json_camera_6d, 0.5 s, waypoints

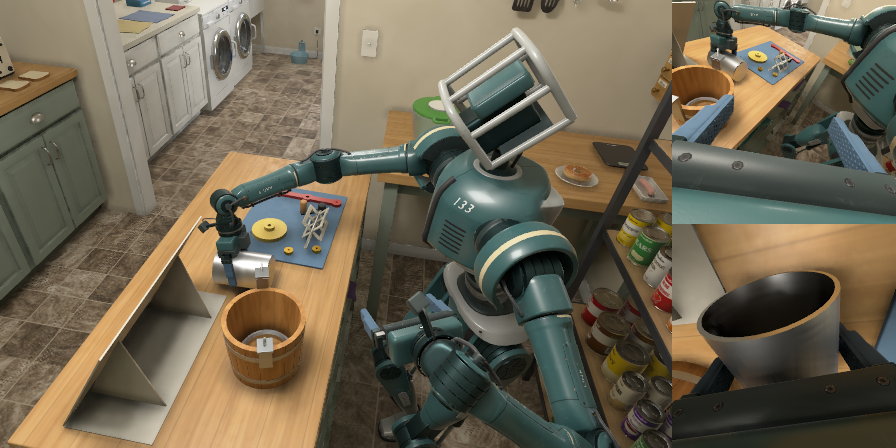R -270 132 1268, 10 90 42, 13 -43 89, 100. L 109 147 782, -25 -27 93, 96 -18 20, 110. Base. Camera 1772, 6 -80 -60
{"right": {"position": [-0.270, 0.132, 1.268], "rotation": [-0.986, 0.034, 0.165, 0.134, -0.431, 0.892], "gripper": 0.100}, "left": {"position": [0.109, 0.147, 0.782], "rotation": [-0.115, -0.944, -0.308, 0.962, -0.183, 0.203], "gripper": 0.110}, "base": [0.000, 0.000, 0.000]}

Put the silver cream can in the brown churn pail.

{"right": {"position": [-0.258, 0.096, 1.241], "rotation": [-0.968, -0.236, 0.080, 0.183, -0.455, 0.872], "gripper": 0.090}, "left": {"position": [0.109, 0.147, 0.782], "rotation": [-0.115, -0.944, -0.308, 0.962, -0.184, 0.202], "gripper": 0.110}, "base": [0.000, 0.000, 0.000]}
